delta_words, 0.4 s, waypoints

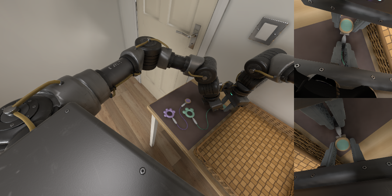R 429 510 336, 0 100 0, -7 0 100, 33. L 373 507 330, 55 84 4, 8 0 -100, 9. Base. Camera 533, 0 79 61, 100 0 0

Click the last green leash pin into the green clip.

R left 7 down 1 tipleft 1 close 11 L right 10 up 3 away 1 tipright 1 close 8 B500500500
